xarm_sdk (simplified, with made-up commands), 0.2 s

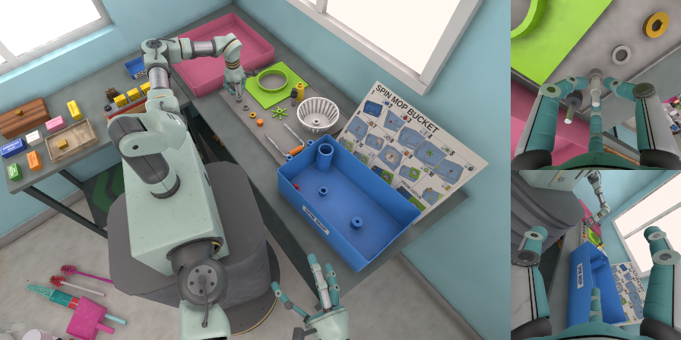R 263 -250 291, -1 100 -7, 93 4 38, 142, tips 0 -82 147, 71 41 147, -71 41 147. L 320 611 61, 0 0 -100, 2 -100 0, 27, tips 0 21 146, 19 -11 147, -19 -11 146. Base. Camera 161 -353 984, 10 50 -86, 95 -31 -8
right.set_servo_cartesian([263.0, -249.8, 291.2, 100.6, -67.4, 171.0])
right.set_gripper_position(850)
right.move_thumb(0.0, -81.8, 146.7)
right.move_index(70.7, 40.8, 146.7)
right.move_middle(-70.7, 40.8, 146.7)
left.set_servo_cartesian([320.0, 610.8, 61.1, 179.9, 0.3, 1.2])
left.set_gripper_position(164)
left.move_thumb(0.0, 21.5, 146.5)
left.move_index(18.7, -11.4, 146.7)
left.move_middle(-19.1, -10.7, 146.4)
base.move(0.0, 0.0, 0.0)

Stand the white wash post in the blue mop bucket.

right.set_servo_cartesian([262.9, -249.9, 291.2, 100.6, -67.4, 171.0])
left.set_servo_cartesian([320.0, 610.8, 60.6, 179.9, 0.2, 1.2])
left.set_gripper_position(132)
left.move_thumb(0.0, 17.4, 146.5)
left.move_index(15.7, -8.4, 146.7)
left.move_middle(-16.1, -8.7, 146.4)
base.move(0.0, -0.1, 0.0)
